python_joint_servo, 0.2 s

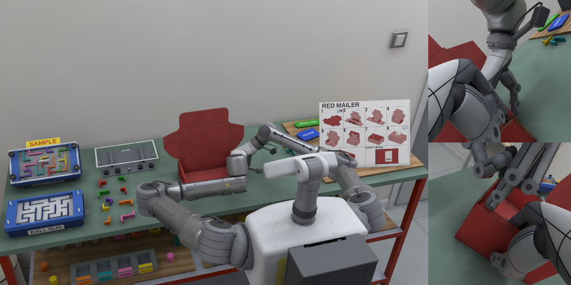R joints 65 34 -49 76 101 -67 -48, 711 -38 27, 1 16 -99, -1 99 16, 3, tips 18 44 131, 25 63 135, 6 64 135, -11 64 132. L joints 67 37 -74 117 18 -74 80, 651 -29 95, 32 -11 -94, -89 32 -34, 0, tips 23 -48 87, 18 -52 134, 6 -47 80, -11 -43 71. Torso joints 659. Base. Camera -761 495 1274, 79 -23 -57, -27 -96 1
right.servo_j([1.126, 0.596, -0.858, 1.326, 1.766, -1.167, -0.843])
right.gripper.move(0.003)
right.move_thumb(0.018, 0.044, 0.131)
right.move_index(0.025, 0.063, 0.135)
right.move_middle(0.006, 0.064, 0.135)
right.move_ring(-0.011, 0.064, 0.132)
left.servo_j([1.167, 0.653, -1.283, 2.044, 0.308, -1.299, 1.400])
left.gripper.move(0.000)
left.move_thumb(0.023, -0.048, 0.087)
left.move_index(0.018, -0.052, 0.134)
left.move_middle(0.006, -0.047, 0.080)
left.move_ring(-0.011, -0.043, 0.071)
torso.move(0.659)
base.move(0.000, 0.000, 0.000)

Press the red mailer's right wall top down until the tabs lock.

right.servo_j([1.109, 0.589, -0.862, 1.331, 1.762, -1.150, -0.837])
right.gripper.move(0.000)
right.move_thumb(0.020, 0.066, 0.121)
right.move_index(0.023, 0.048, 0.129)
right.move_middle(0.006, 0.057, 0.132)
right.move_ring(-0.011, 0.059, 0.130)
left.servo_j([1.144, 0.643, -1.297, 2.020, 0.293, -1.279, 1.399])
left.move_thumb(0.022, -0.048, 0.086)
left.move_index(0.018, -0.055, 0.135)
left.move_ring(-0.011, -0.043, 0.072)
torso.move(0.658)
